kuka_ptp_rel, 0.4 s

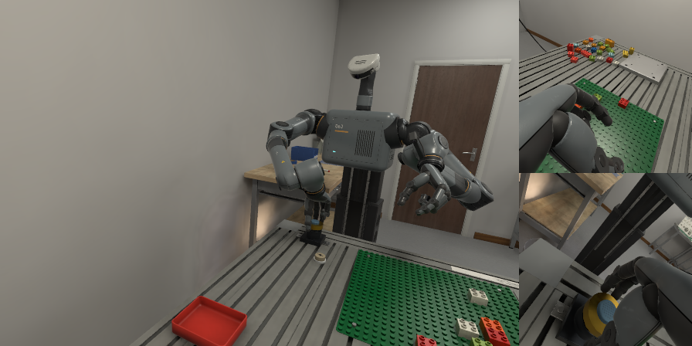R joints 80 19 -87 47 -61 102 40, 495 19 65, -2 2 -100, -100 -3 2, 67, tips 17 5 124, 27 88 125, 6 89 125, -13 40 66. L joints -3 49 -3 141 20 -85 109, 521 295 202, 51 -45 -73, -53 -84 14, 27, tips 16 -16 123, 26 -76 125, 6 -44 75, -13 -40 66. Torso joints 773. Base. Camera 1311 360 426, -79 -56 -23, -59 81 6

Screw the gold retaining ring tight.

R: PTP_REL {A1 7.67, A2 -5.24, A3 -7.24, A4 3.66, A5 -13.93, A6 5.45, A7 -36.96}
R: GRIP(67.3)
L: PTP_REL {A1 0.19, A2 0.02, A3 -0.18, A4 -0.09, A5 -0.05, A6 -0.07, A7 0.07}
L: GRIP(27.6)
